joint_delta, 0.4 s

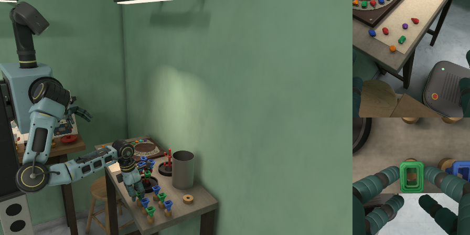R joints -37 28 22 128 33 -85 100, 300 -390 58, 20 -3 -98, -14 -99 0, 22, tips 19 -18 131, 19 20 131, -19 16 130, -19 -16 130. L joints -34 26 34 122 -88 89 -164, 312 282 157, 27 -76 -59, -93 -37 5, 112, tips 19 66 131, 19 -66 131, -19 -66 131, -19 66 131. Torso joints 830. Base. Camera -127 -1200 741, 57 74 -36, 80 -61 2

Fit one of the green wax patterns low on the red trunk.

R521521546565545407524485t500502499i500496500m500500500r500500500 B500500500
